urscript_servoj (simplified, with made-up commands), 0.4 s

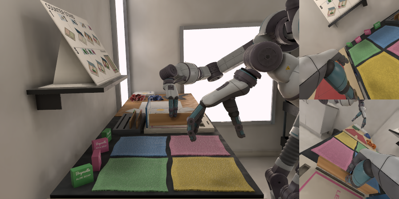R joints 67 37 -60 94 87 -68 -47, 662 -47 112, 0 2 -100, 0 100 2, 3, tips 21 46 152, 29 69 154, 6 70 154. L joints 11 46 24 116 50 -83 3, 553 549 196, -1 1 -100, -100 0 1, 119, tips 21 14 152, 30 -130 154, 6 -130 154. Torso joints 528. Base. Camera 703 1246 434, 7 -98 -18, -100 -6 -4
right: servoj([1.1775, 0.6407, -1.0526, 1.6375, 1.5254, -1.1858, -0.8147])
right: rq_move(248)
right: set_thumb([0.021, 0.046, 0.152])
right: set_index([0.029, 0.069, 0.154])
right: set_middle([0.006, 0.070, 0.154])
left: servoj([0.1958, 0.8068, 0.4198, 2.0191, 0.8746, -1.4551, 0.0562])
left: rq_move(0)
left: set_thumb([0.021, 0.014, 0.152])
left: set_index([0.030, -0.130, 0.154])
left: set_middle([0.006, -0.130, 0.154])
set_torso([0.528])
set_base([0.000, 0.000, 0.0000])

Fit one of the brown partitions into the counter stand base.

right: servoj([1.1761, 0.6408, -1.0576, 1.6378, 1.5108, -1.1820, -0.8154])
right: rq_move(255)
right: set_thumb([0.024, 0.072, 0.142])
right: set_index([0.029, 0.052, 0.147])
right: set_middle([0.007, 0.062, 0.150])
